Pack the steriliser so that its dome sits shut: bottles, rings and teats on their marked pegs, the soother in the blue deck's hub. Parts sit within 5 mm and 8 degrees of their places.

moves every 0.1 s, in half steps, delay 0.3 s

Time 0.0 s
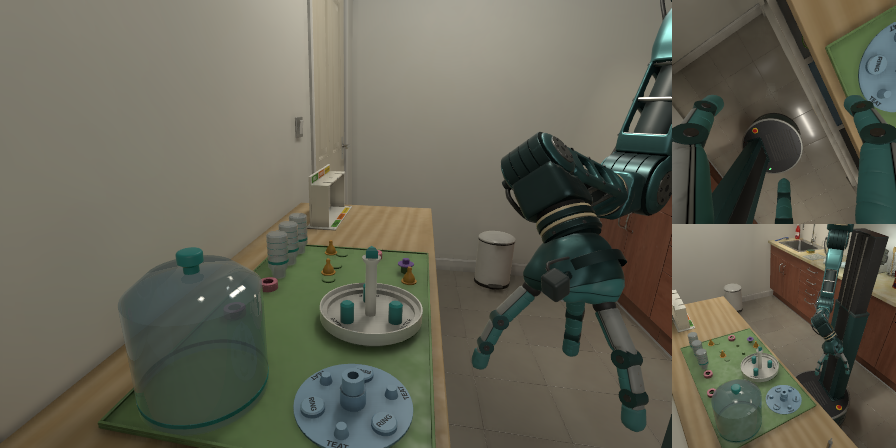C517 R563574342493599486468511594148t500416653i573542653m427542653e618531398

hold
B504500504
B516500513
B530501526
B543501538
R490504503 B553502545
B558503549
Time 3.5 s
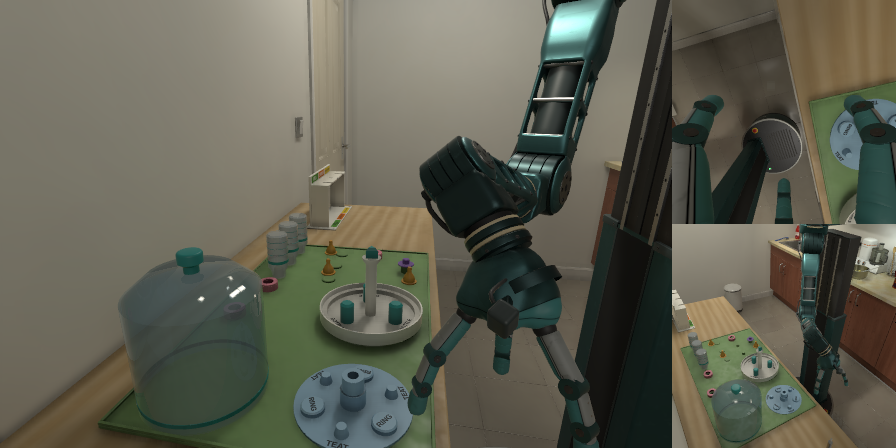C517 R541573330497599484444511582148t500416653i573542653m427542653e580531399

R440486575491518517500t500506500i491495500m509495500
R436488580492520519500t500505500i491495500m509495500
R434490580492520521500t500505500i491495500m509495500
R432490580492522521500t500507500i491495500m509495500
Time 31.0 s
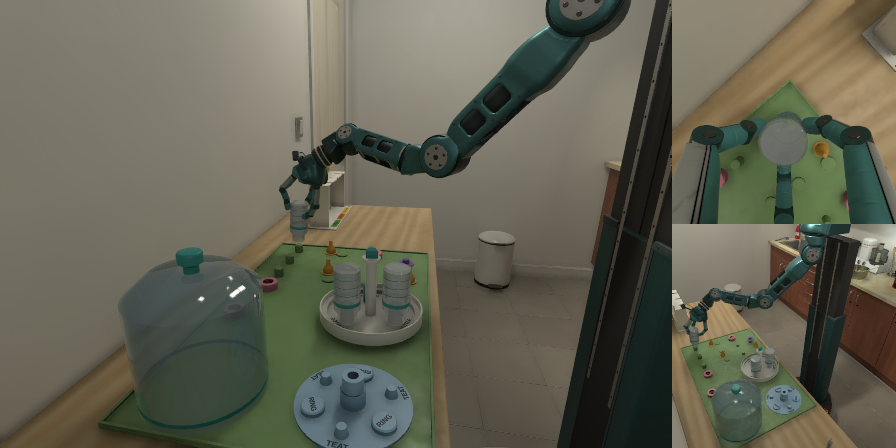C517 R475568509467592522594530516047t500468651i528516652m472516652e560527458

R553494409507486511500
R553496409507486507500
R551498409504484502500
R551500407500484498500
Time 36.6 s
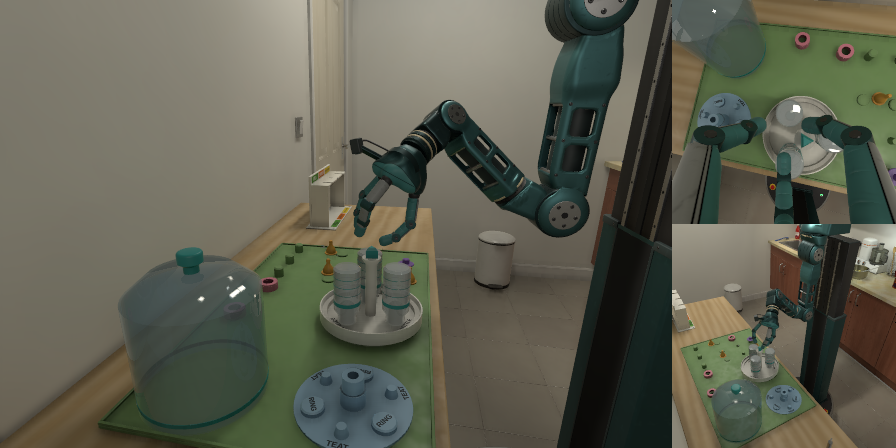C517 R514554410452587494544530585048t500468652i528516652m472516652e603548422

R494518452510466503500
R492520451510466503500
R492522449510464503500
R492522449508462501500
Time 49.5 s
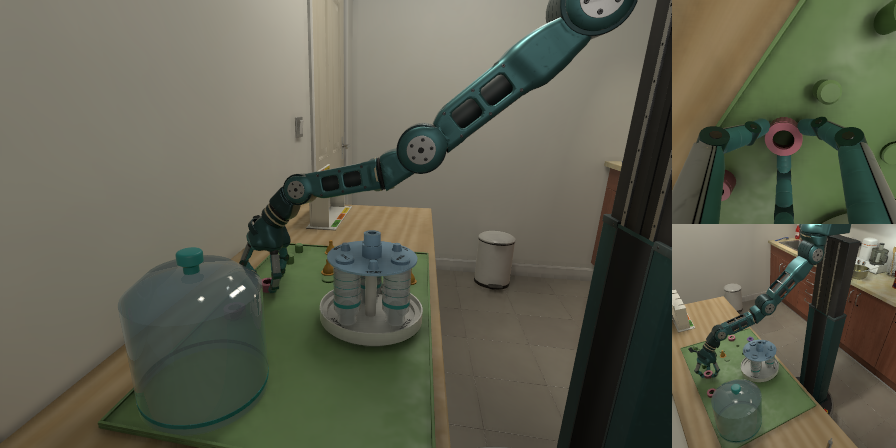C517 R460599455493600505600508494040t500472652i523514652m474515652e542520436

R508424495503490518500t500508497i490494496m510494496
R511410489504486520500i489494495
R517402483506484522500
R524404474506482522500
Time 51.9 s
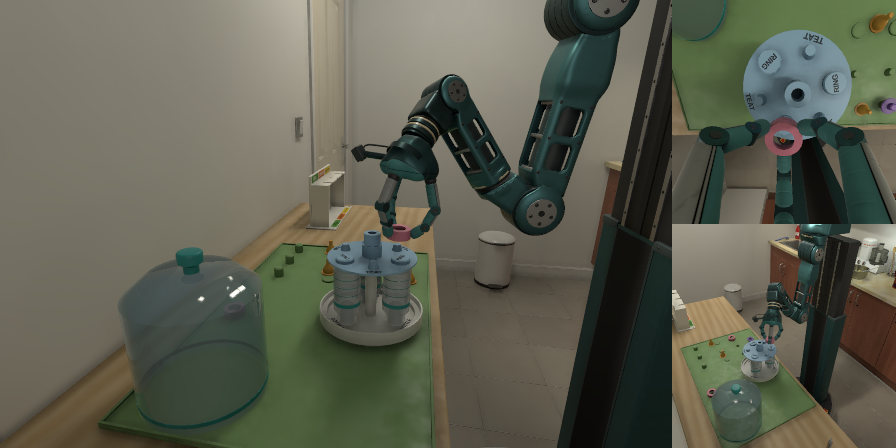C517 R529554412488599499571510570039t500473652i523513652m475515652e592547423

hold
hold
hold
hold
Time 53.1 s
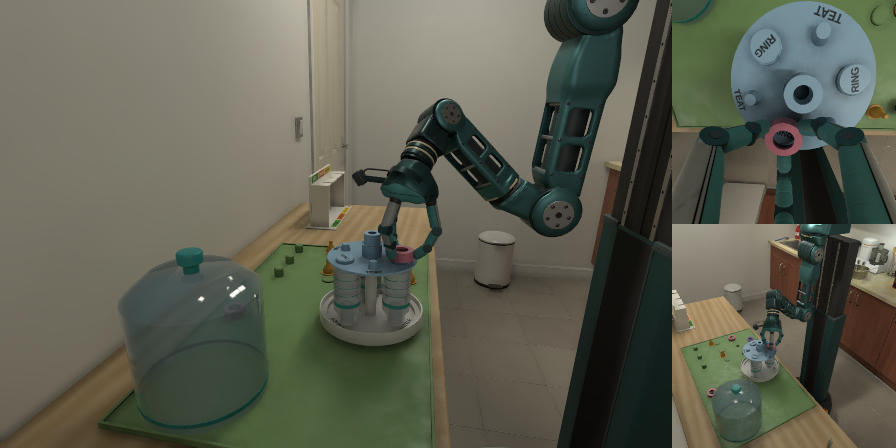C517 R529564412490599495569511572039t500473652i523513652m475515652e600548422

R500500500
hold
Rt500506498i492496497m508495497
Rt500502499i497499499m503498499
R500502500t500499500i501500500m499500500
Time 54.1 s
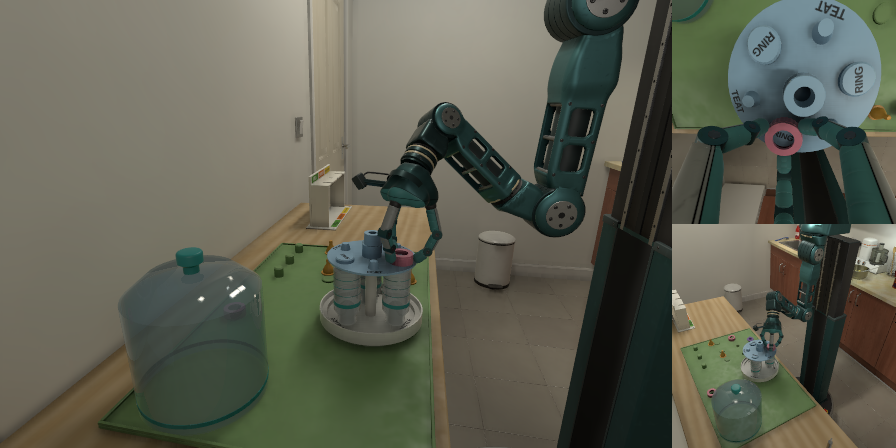C517 R529565412490599495569511572042t500471652i525514652m473515652e601548422

R500498500m499500500
R500482500
R496462500500500502500t500497500i503502500m498501500
R484444503499502514500t500497500
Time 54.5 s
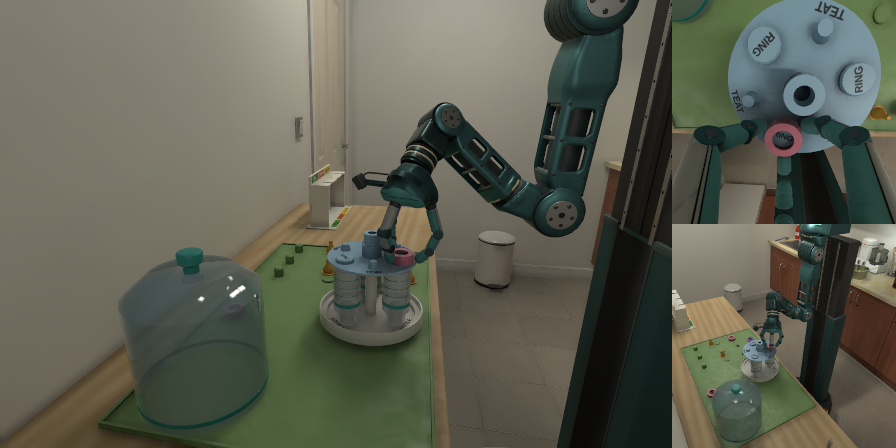C517 R529565412490599495569511572049t500467652i528516652m471517652e601548422

R466432507498506526500
R439440511499508532500
R415456515501508534500
R401474518501510532500
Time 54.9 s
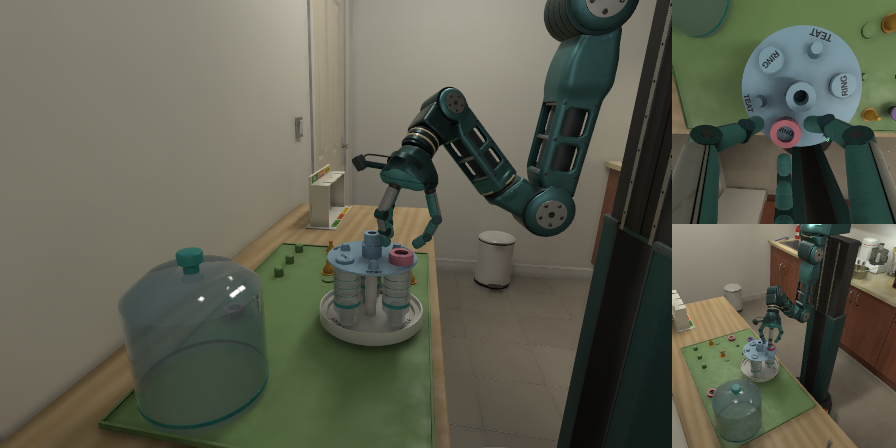C517 R527555412482598495569516571054t500464652i531518652m469518652e597547423

R397486519499512530500
R395494519496512528500
R395500519496512522500
R395504519497514514500
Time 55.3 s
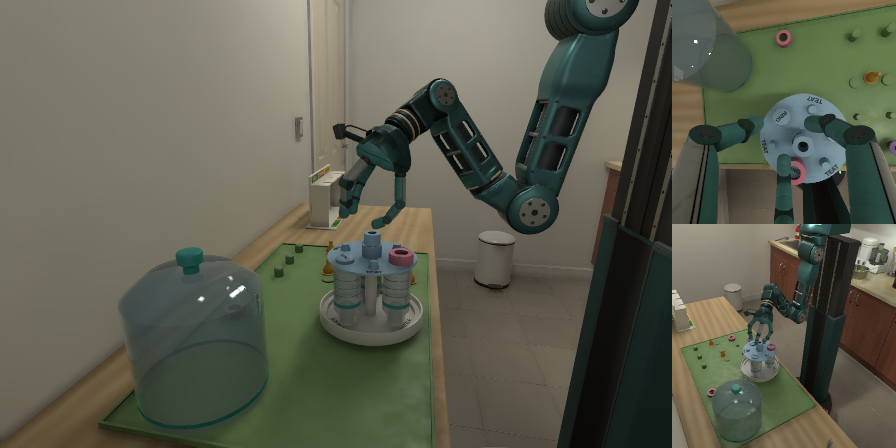C517 R504546416457590497568535565055t500464652i531518652m469518652e588546424

R393508519497514508500
R393514517496512502500
R393520519496512498500
R397532519497512492500
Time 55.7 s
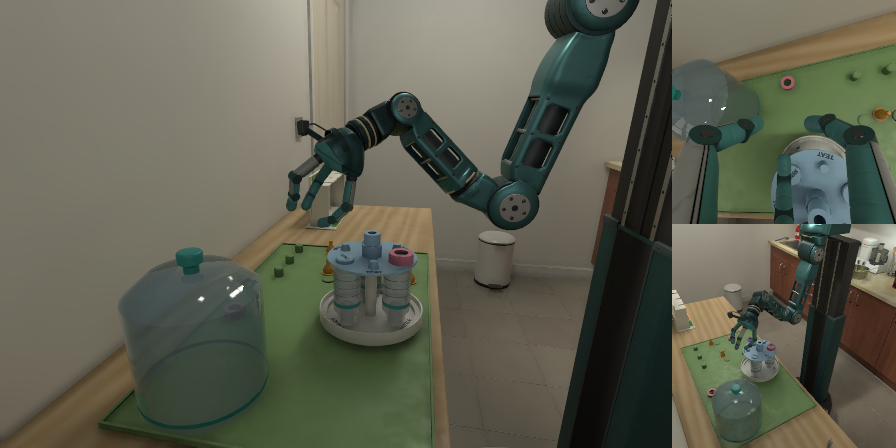C517 R484546420447585499569543558056t500464652i531518652m469518652e581545425

R403544516499512488500
R417562513499510488500
R431576510501508488500
R456578506501508488500
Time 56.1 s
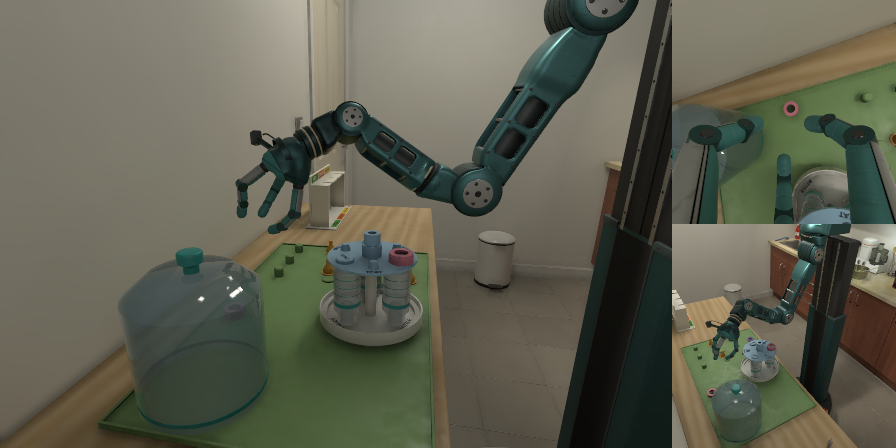C517 R461552425450587502575542551056t500464652i531518652m469518652e565539426

R478570504501506490500
R492552501501504494500
R498530500502502496500
R502512500
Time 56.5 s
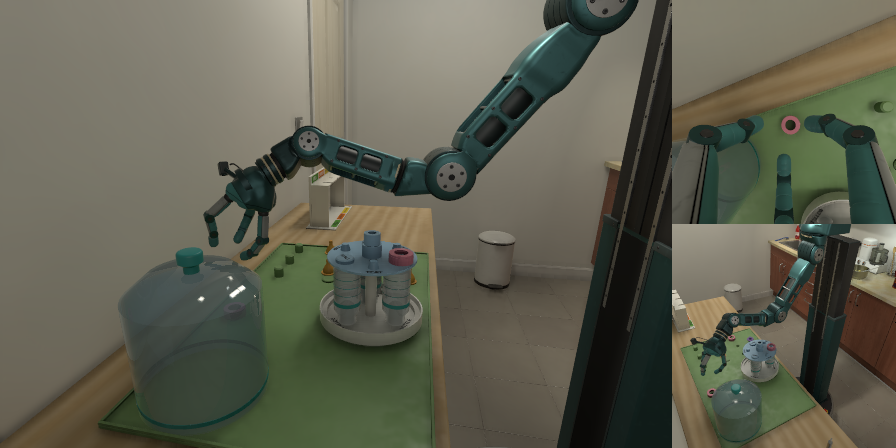C517 R448569427460591505582533546056t500464652i531518652m469518652e551530426

R502504500
hold
hold
hold
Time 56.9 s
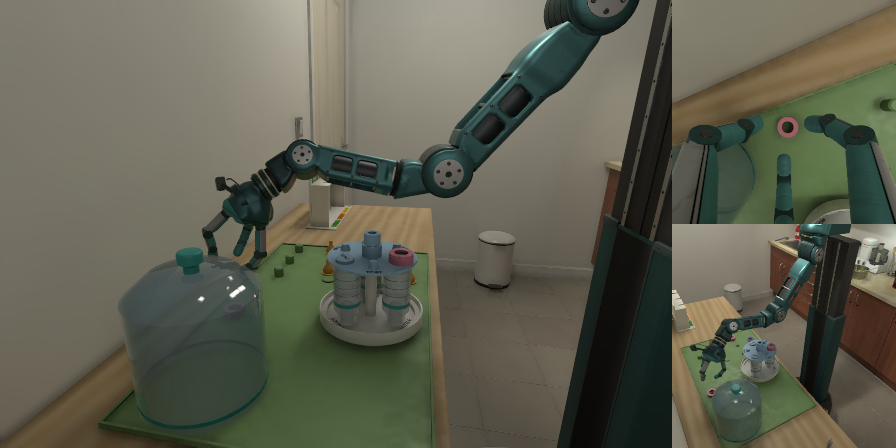C517 R448573427462592506583532545056t500464652i531518652m469518652e550530426

R500510500e500510500
R500526500e500526500
R500542500e500540500
R500550500e500544500
R500552500e502544500
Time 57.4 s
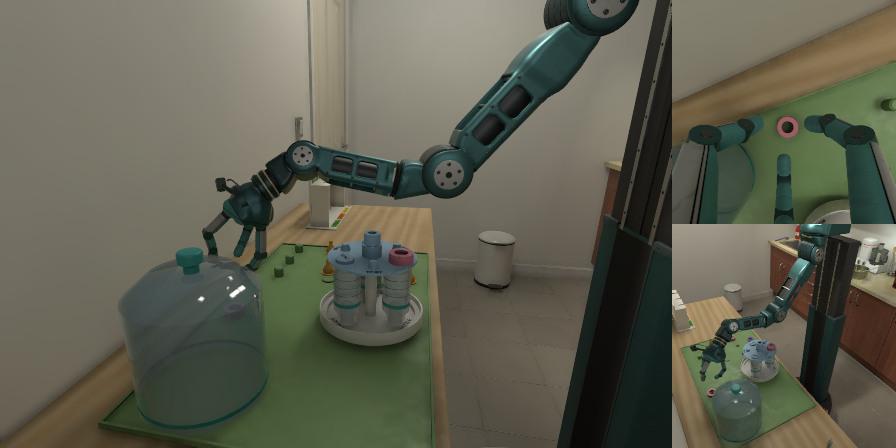C517 R448574427462592506583532545056t500464652i531518652m469518652e550530426

R500546500e500542500
R500534500e500540500
R500518500e500532500
hold
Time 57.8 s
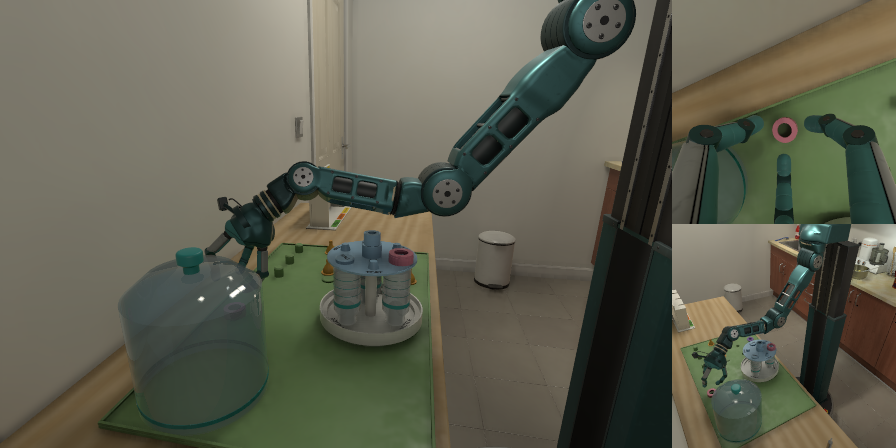C517 R448584427462592506583532545056t500464652i531518652m469518652e551540426

hold
hold
hold
R500502500
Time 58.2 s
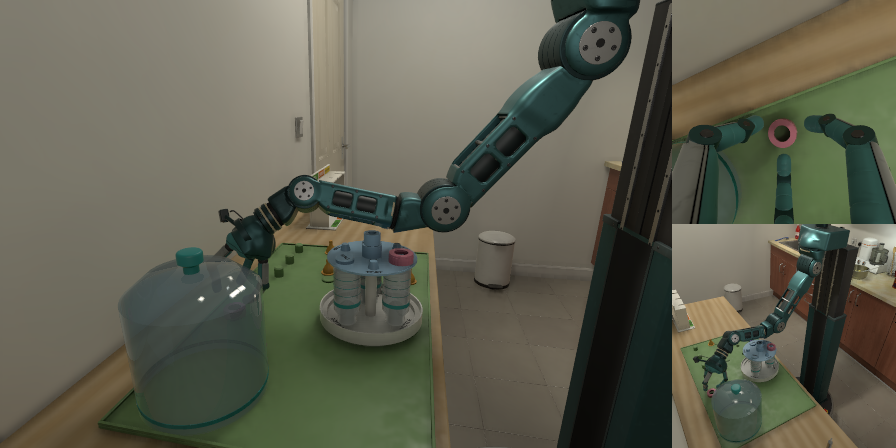C517 R448589427462592506583532545056t500464652i531518652m469518652e551546426

R498506496498500494500
R496510494497500488500
R493516493496500480500
R493518493496500472500
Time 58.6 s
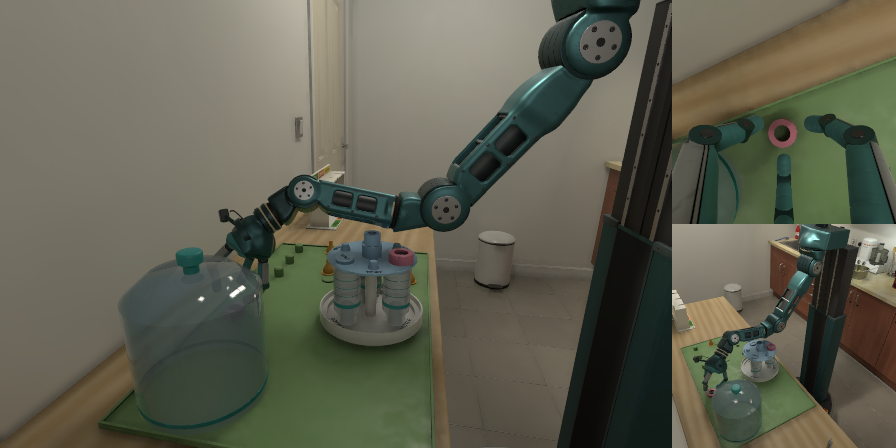C517 R448589427462592506584531545056t500464652i531518652m469518652e550546426

R493518493496500470500
R496520494496500472500t500503500i498499500m502499500
R498524496496500480500t500505500i496498500m504498500
R500524500499500490500
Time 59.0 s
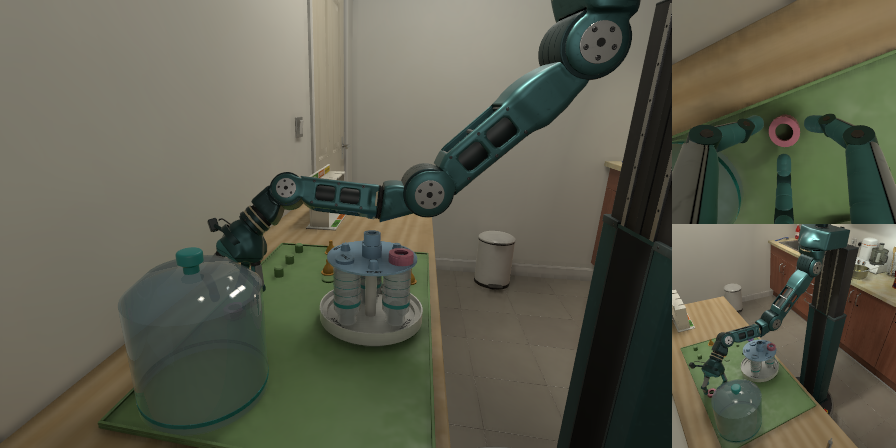C517 R447593425478598503588518544056t500464652i531518652m469518652e543539426

R502520500500500496500t500505500i496498500m504498500
R500514500t500505500i496498500m504498500
Rt500505500i496498500m504498500
Rt500505500i496498500m504498500
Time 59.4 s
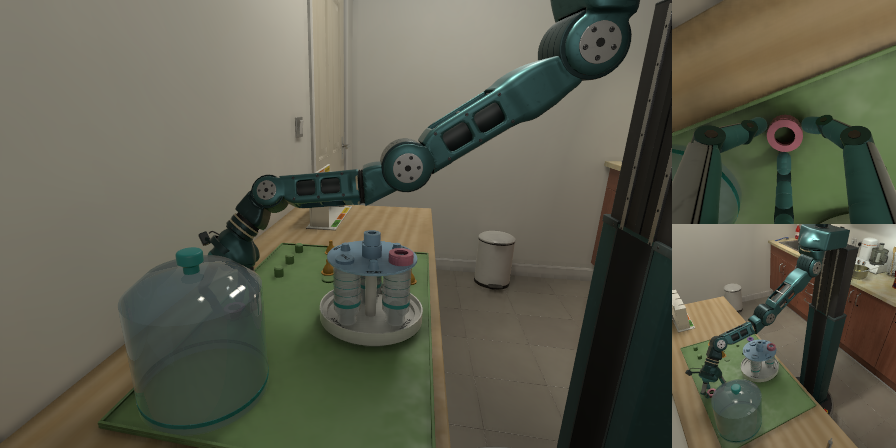C517 R447598425491600501590508544047t500469652i528516652m472516652e533527427

Rt500502499i498499499m502499499
Rt500504498i493496497m506496497
Rt500508497i489494496m510494496
R500492500i489494496m511494496e498490500
R500478500t500508497e498476500
R500462500e500464500
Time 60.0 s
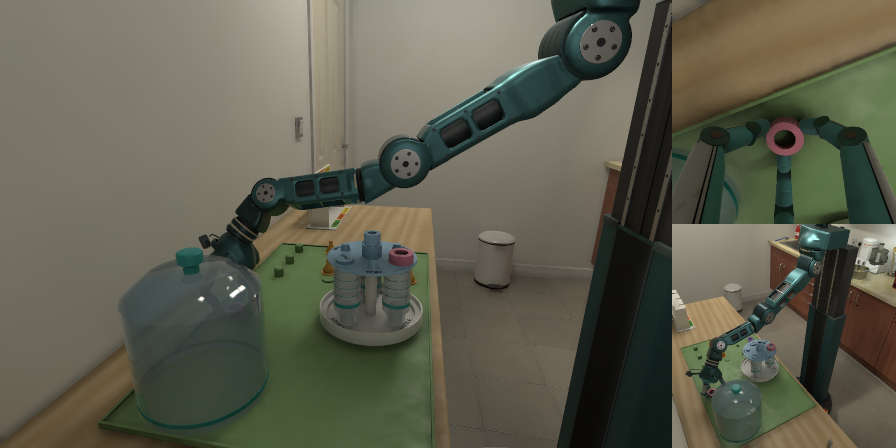C517 R447599425491600501589508544041t500473652i525515652m475515652e531525427

R502450500e502462500
R502446500e504462500
R502448500e502460500
R500454500e500456500
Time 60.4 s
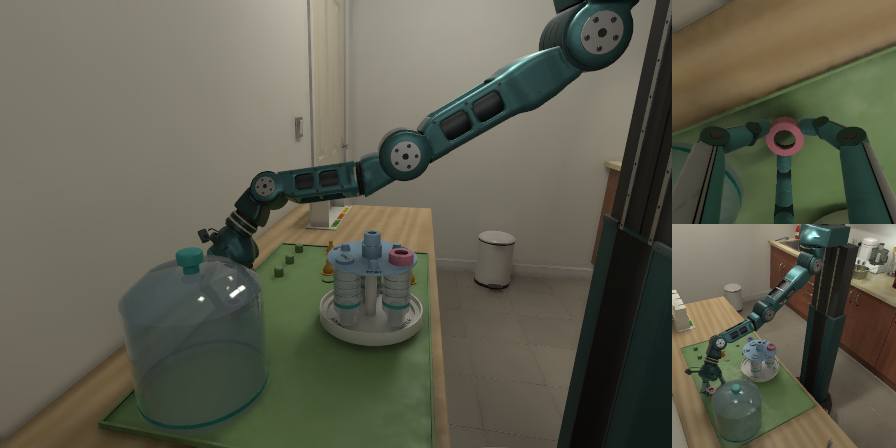C517 R447593425491600501589508544039t500473652i525514652m476514652e532519427

R500458500e498456500
R500458500e498456500
R500460500e498454500
R500470500e494448500
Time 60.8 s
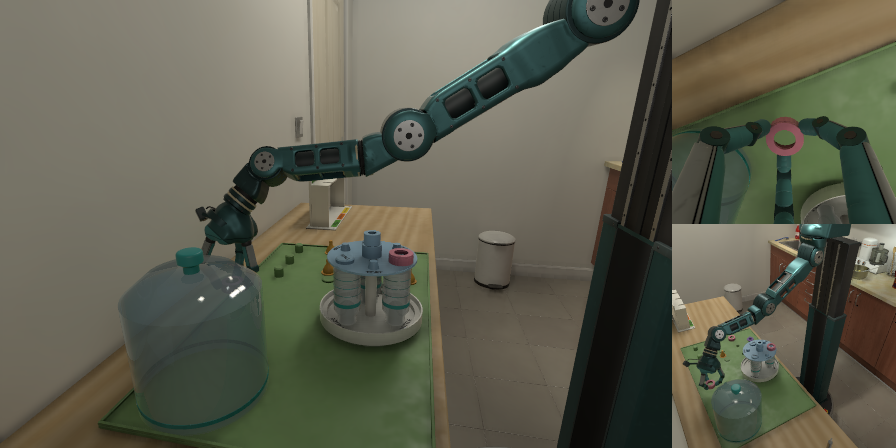C517 R447582425491600501589508544039t500473652i525514652m476514652e532509427

R502484500e494468500
Re498492500
hold
hold
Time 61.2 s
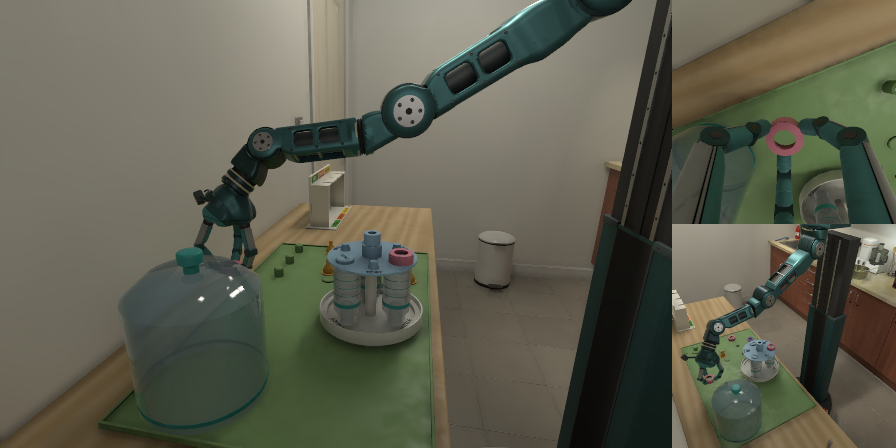C517 R447575425491600501589508544039t500473652i525514652m476514652e531501427

hold
R504486502500498504500
R512474501501498510500
R528470504499496516500
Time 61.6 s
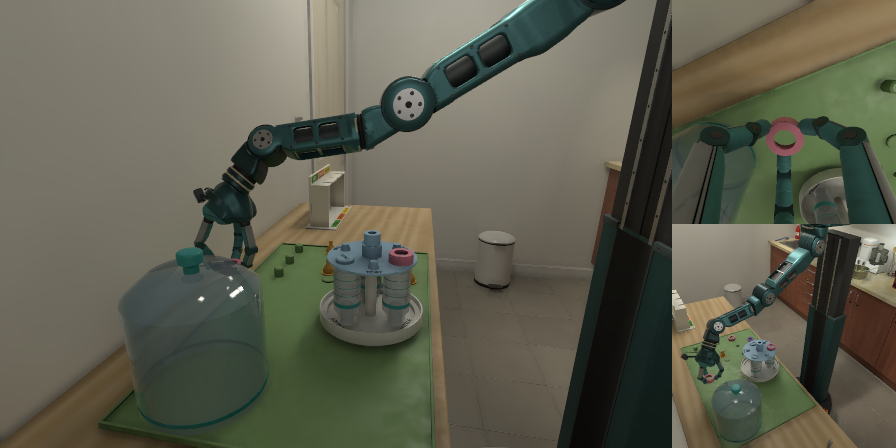C517 R447575425491600501589508544039t500473652i525514652m476514652e531500427

R541470507500496518500
R551470508502494520500
R567468508504492524500
R581468511504490526500
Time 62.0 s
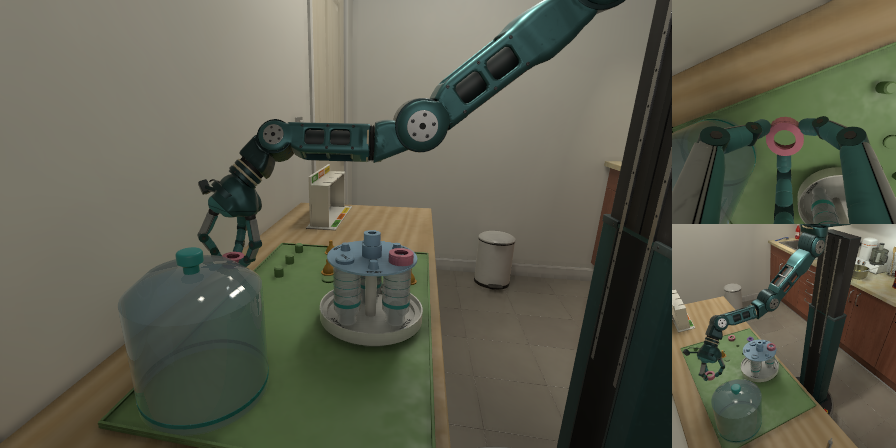C517 R451569425482598501587516546039t500473652i525514652m476514652e545516427

R593470512504488524500
R599472514507486517500
R601474514509484507500
R601478514508482497500
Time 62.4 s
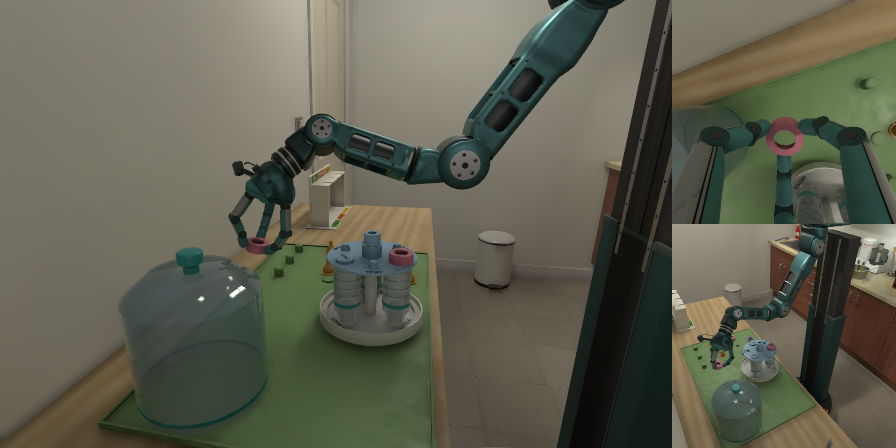C517 R463563427467594502581528551039t500473652i525514652m476514652e561528427

R598480516507484485500
R598484516506484475500
R596488514501486470500
R596494514499488466500
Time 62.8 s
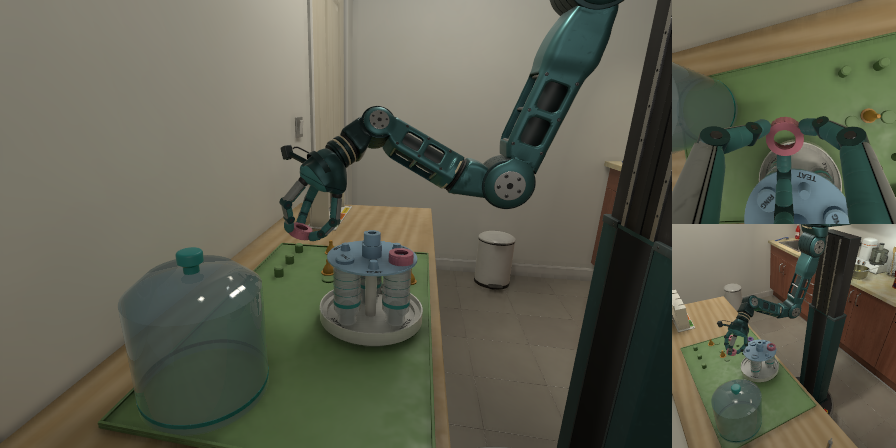C517 R488557430461592502572529563039t500473652i525514652m476514652e583536427

R583504513499490468500
R565516513498492474500
R539520507497496482500
R516520503499498488500
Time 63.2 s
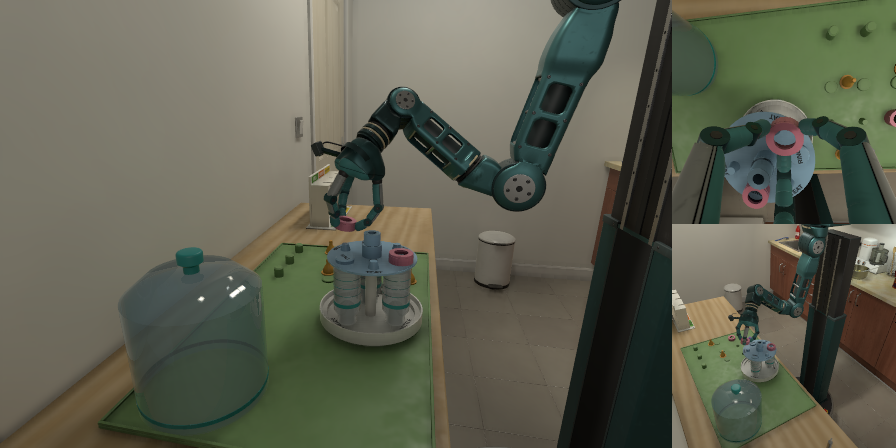C517 R507555432478598501570515569039t500473652i525514652m476514652e586537427

R504514500500498494500
hold
hold
hold
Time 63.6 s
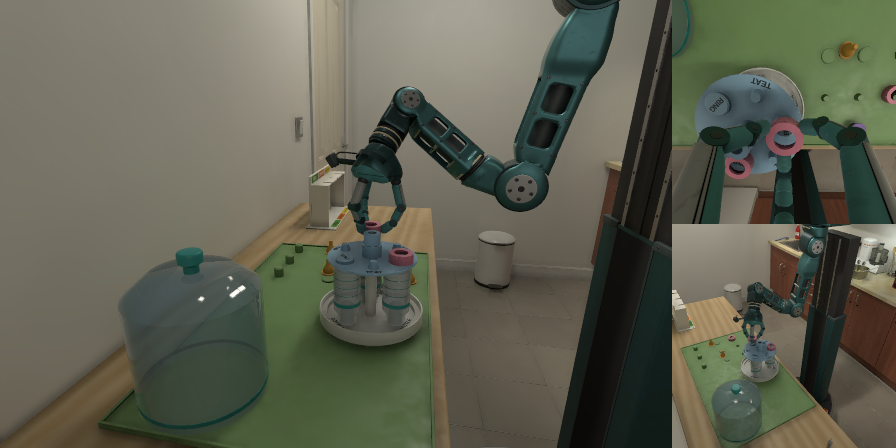C517 R518559434492600499569506572039t500473652i525514652m476514652e587537428

hold
R500508500498500502500
R498516500496500504500
R500520500
R500518500
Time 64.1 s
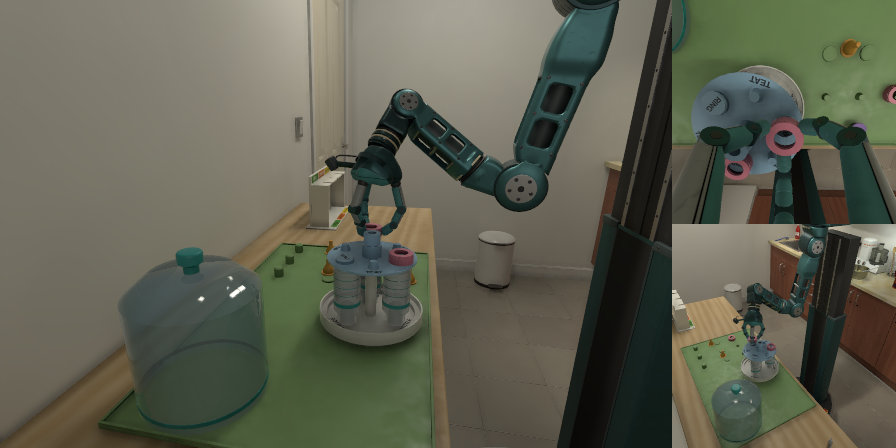C517 R518559434492600499569506572039t500473652i525514652m476514652e587537428

R500514500
R500510500
hold
hold
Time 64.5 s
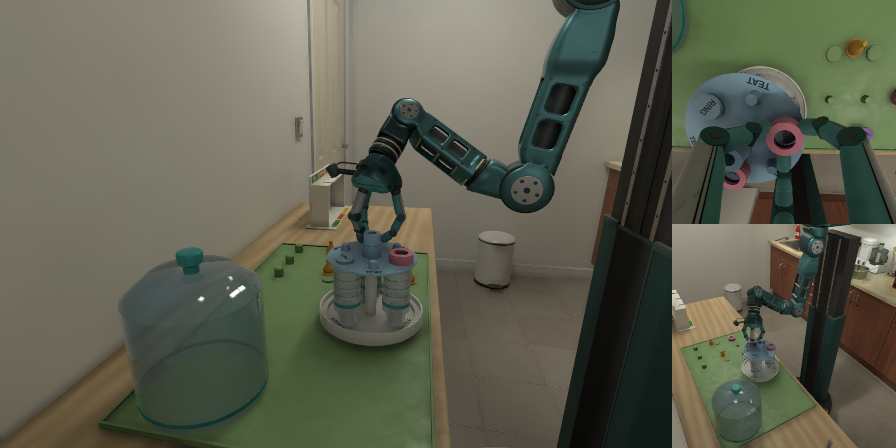C517 R518564434491600497569509572039t500473652i525514652m476514652e590537427

hold
R500500500t500504498i495497498m505497498
Rt500499500i499500500m501500500
R500502500i501500500m499500500
Rt500499500i501501500m499501500
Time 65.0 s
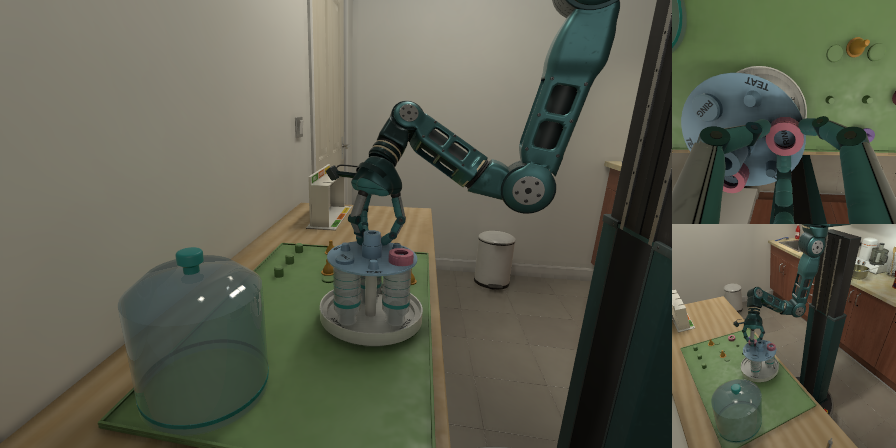C517 R518564434491600497569509572039t500473652i525514652m475514652e590538427

Rt500498500i502501500m498501500
Rt500497500i502501500m498501500
Rt500497500i503502500m497502500
R500496500t500497500i502501500m498501500
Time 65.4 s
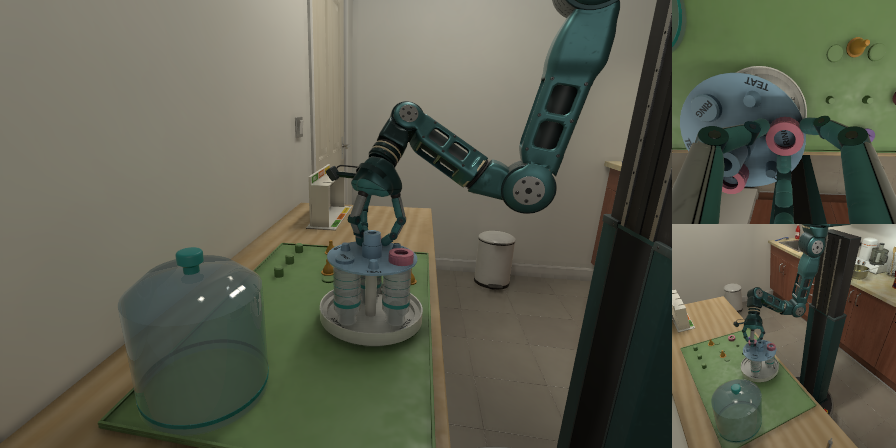C517 R518565434491600497569509572043t500471652i526515652m474515652e590538427

R500484500
R500470504500500502500t500498500
R503468518505500512500
R507474534508500521500t500497500i503501500m497502500
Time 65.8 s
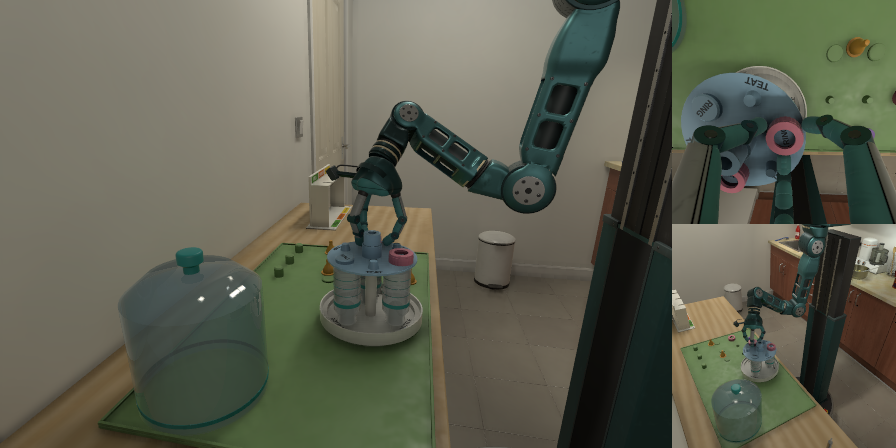C517 R518564434491600497569509572049t500468652i529517652m471517652e590538427

R512494549510502527500
R513512563515502531500
R514526569519502531500
R512532571522502526500
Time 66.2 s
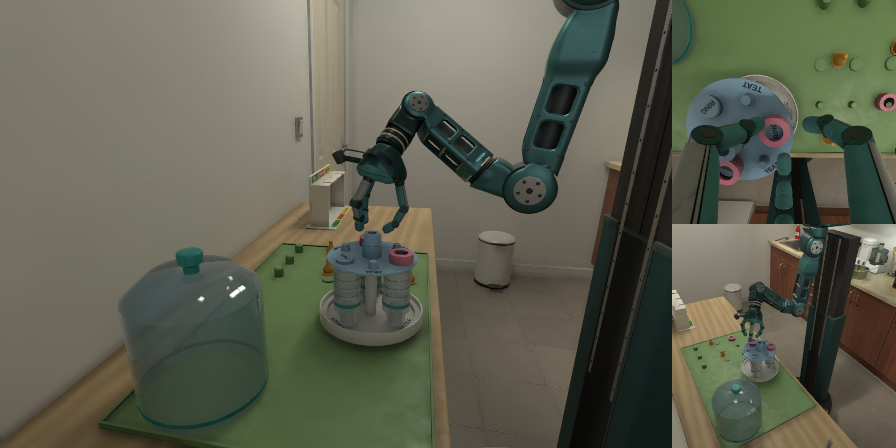C517 R518558439479598501568513573053t500465652i530517652m470517652e592538427

R512540577524504520500
R511544585523504514500
R511548587518504504500
R511548587512502495500
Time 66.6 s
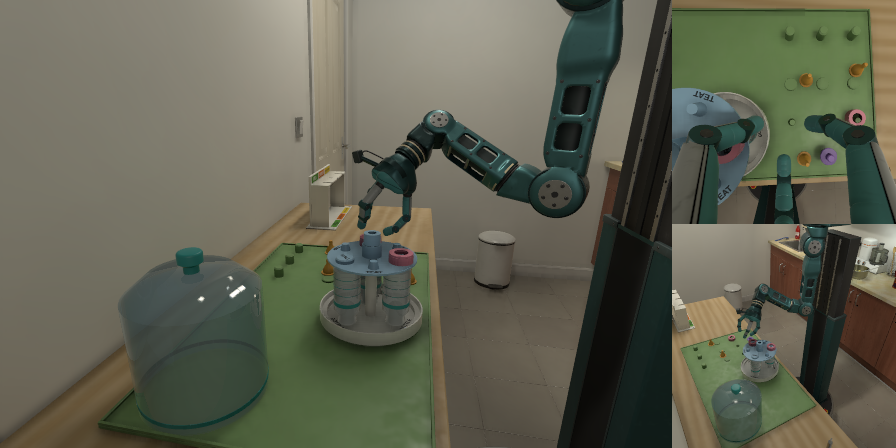C517 R521564455460590515566517574056t500464652i531518652m468518652e603539422

R511548587505502490500
R511548587499502488500
R511548587493500491500
R511544583489498493500
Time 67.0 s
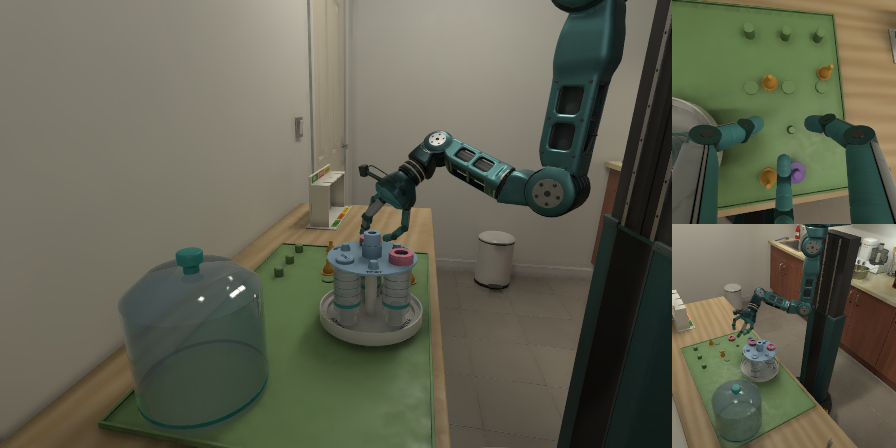C517 R524576477460588526567509574056t500464652i531518652m468518652e600539425

R510538573490500495500
R509530557492500497500
R505520538494498499500
R504510520496498500500
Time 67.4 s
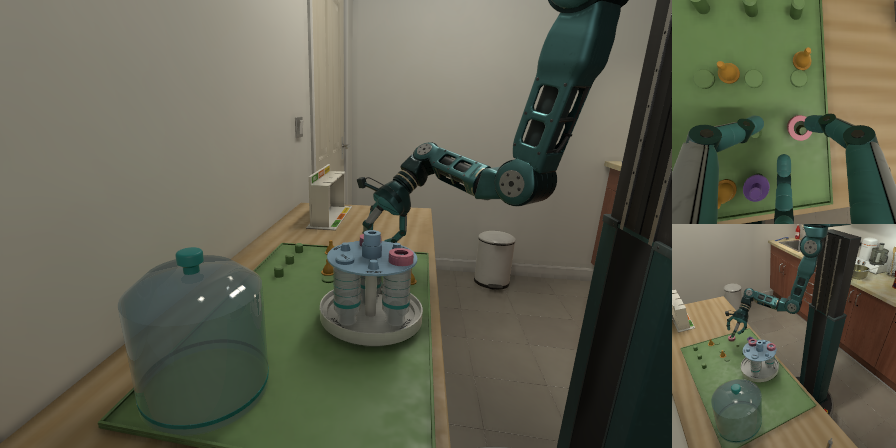C517 R526585493464591520567510573056t500464652i531518652m468518652e594537436

R502504506498500500500
R500500502
hold
hold
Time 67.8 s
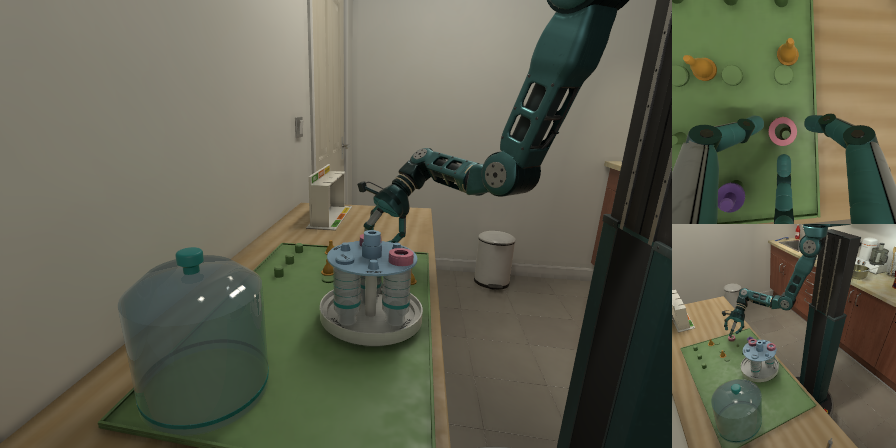C517 R527589500464592516566513574056t500464652i531518652m468518652e590534445

hold
R500498500498500494500
R498498500495500488500
R496510502492500481500
R494522502488500475500
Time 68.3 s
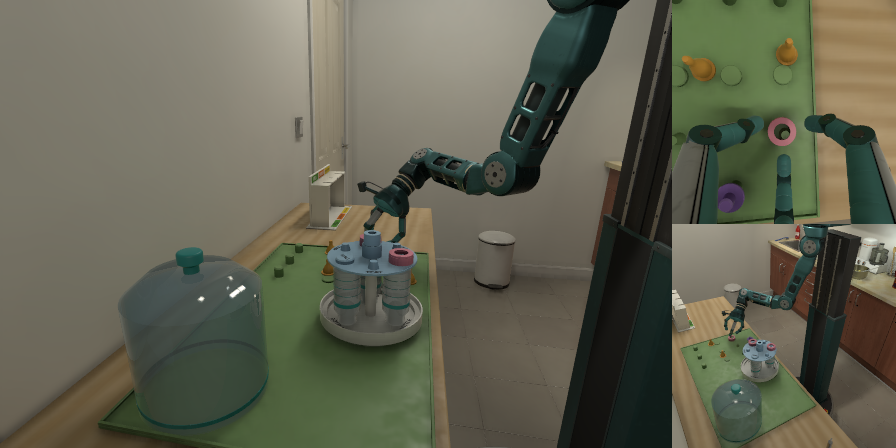C517 R527588500464592516567513573056t500464652i531518652m468518652e590534446

R494526502488500471500
R494528502490500473500t500502500i498499500m502499500
R498530500492500481500t500504500i496497500m504498500
R500528498495500490500t500504500
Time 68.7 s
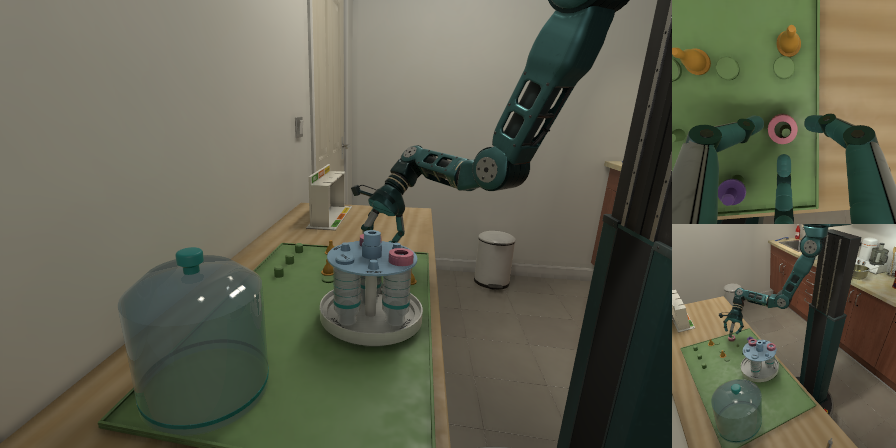C517 R527592500480598509568508573056t500464652i531518652m468518652e584531453

R500522500t500504500i496498500m504498500
R500514500t500504500i496497500m504498500
R500506500500500500500t500504500i496498500m504498500
Rt500504500i496498500m504498500
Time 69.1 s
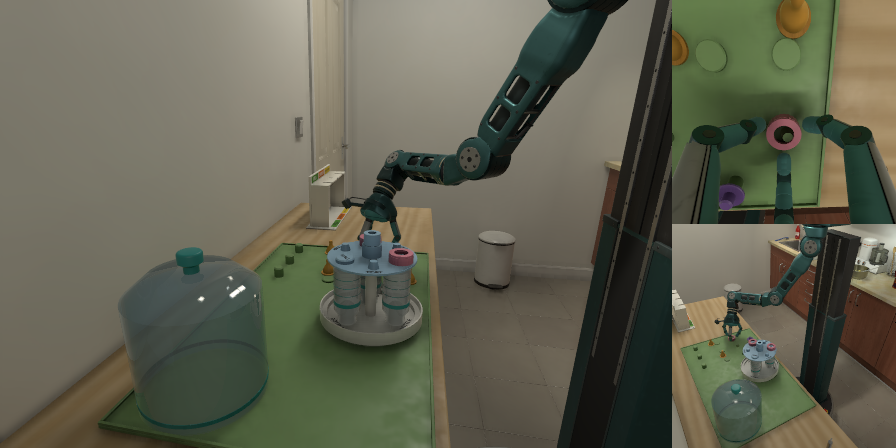C517 R527597500492600504569503572049t500467652i528516652m471517652e580528457

Rt500499500i499500500m500500501
Rt500503499i495497498m504498499
R500498498t500506497i491495496m508495496
R500486494502500502500t500509497i489493495m511493495
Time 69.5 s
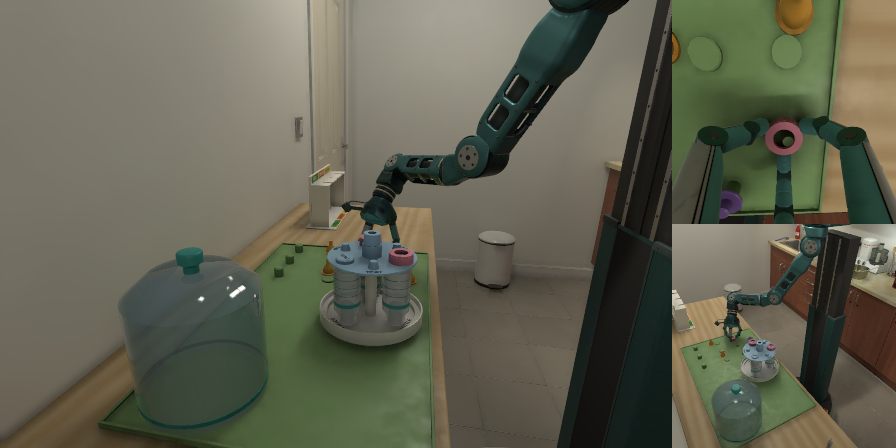C517 R527599500492600504569503572042t500471653i525514653m474515653e579527458

R497470486504500504500
R493454460507500507500
R487444437511500513500
R483440421513500517500
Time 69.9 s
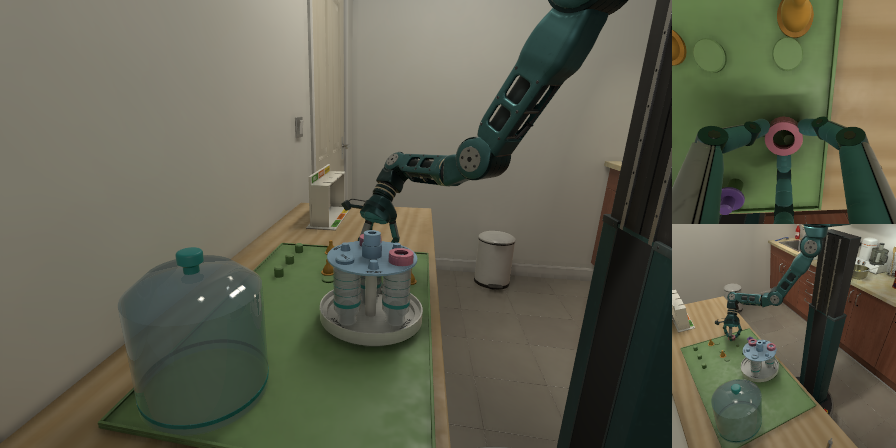C517 R527597500491600505569503572039t500472652i524514652m475514652e580528456

R481440413511500517500
R481440411510498519500
R479440413508498519500
R479442415503498518500
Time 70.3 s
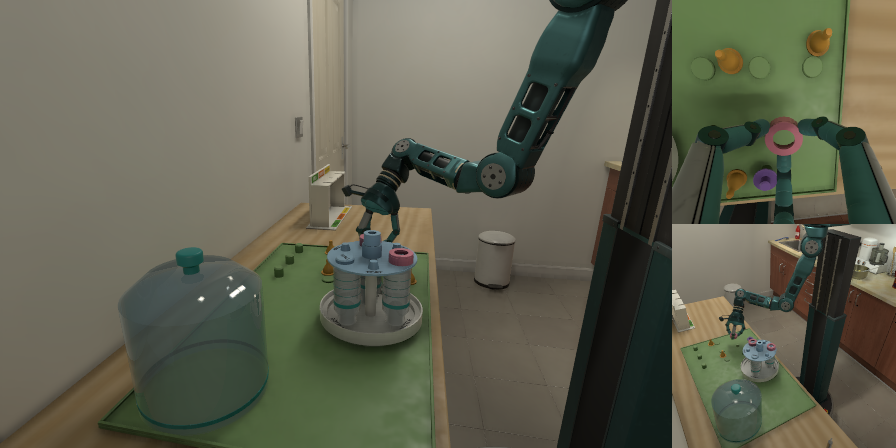C517 R523585486481597513569503573039t500472652i524514652m475514652e587535443

R479442413499496514500
R479442413495496510500
R479442413493496507500
R479442415490496503500
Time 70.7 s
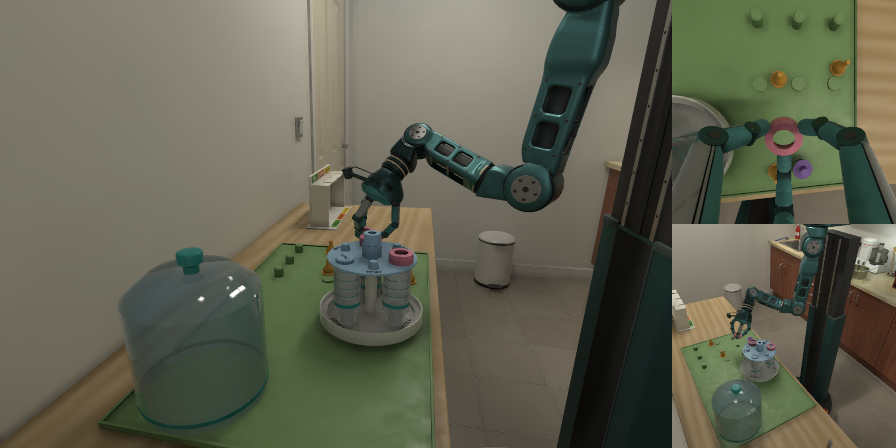C517 R518570465467593517566510574039t500472652i524514652m475514652e596538428

R477442416488496499500
R475444416487498493500
R477446414489498489500
R474452410491498485500
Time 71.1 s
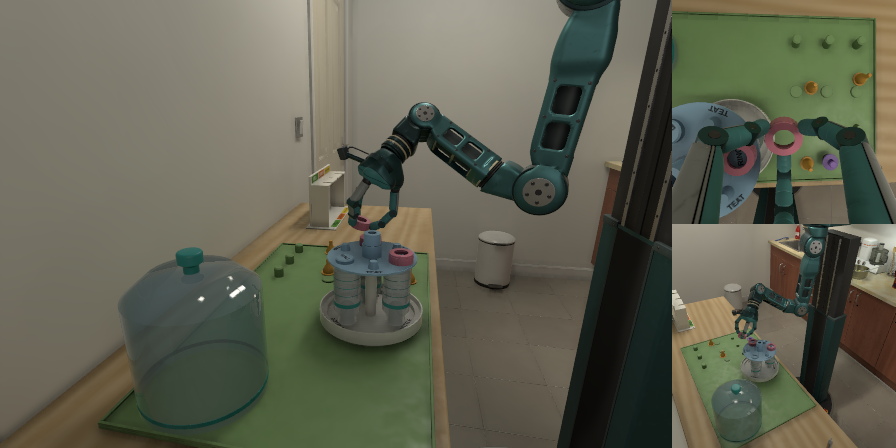C517 R513557446465593510564516575039t500472652i524514652m475514652e595538426

R474464406492498481500
R474494406494498478500
R477526416496498478500
R483548443498500480500
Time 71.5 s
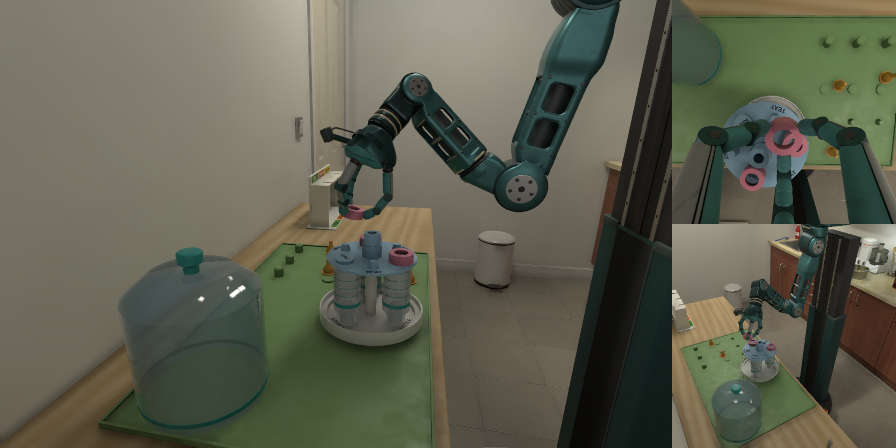C517 R507547426476597504565513575039t500472652i524514652m475514652e582536426

R492556473501500484500
R497544492499500490500
R500528500500500496500
R500512502500500498500
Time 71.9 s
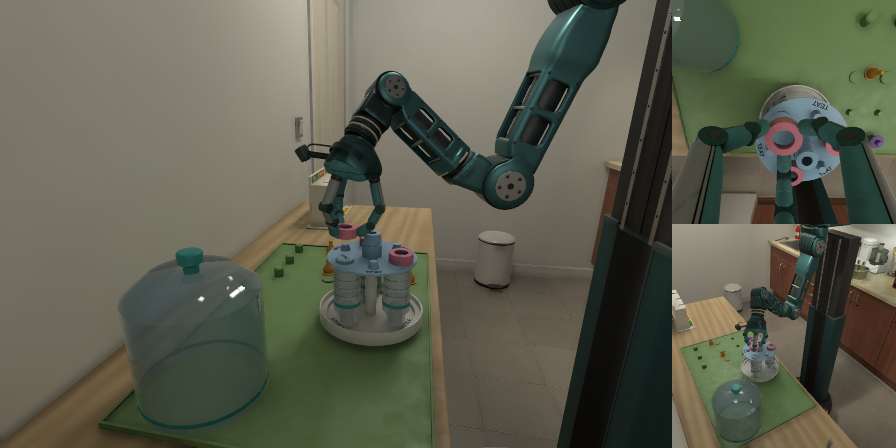C517 R504554413490599503566505575039t500472652i524514652m475514652e576535423

hold
hold
R500500500
hold
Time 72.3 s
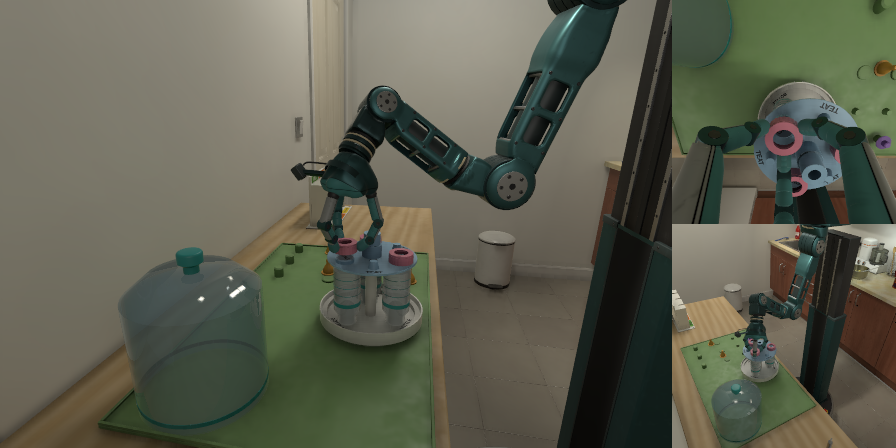C517 R504559412494600503566502575039t500472652i524514652m475514652e577535423

hold
R502508500500500504500
R502518502499500506500
R500520502
R500518500
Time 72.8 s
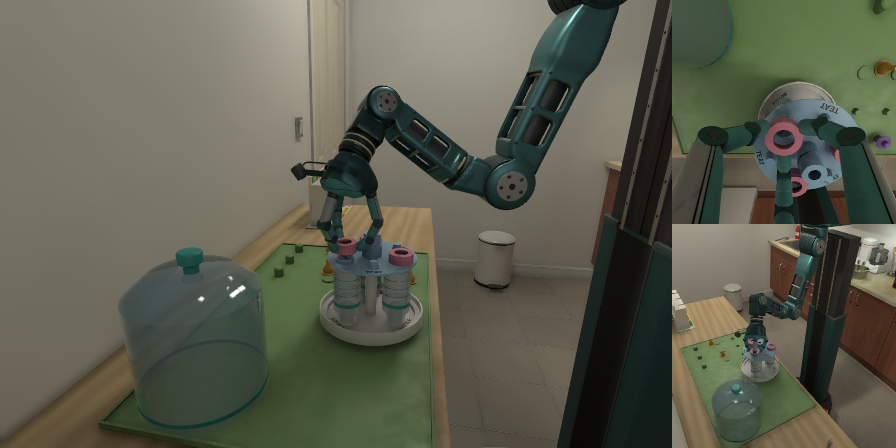C517 R504559412493600503566502575039t500472652i524514652m475514652e577535423

R500514500
R500510500
hold
hold
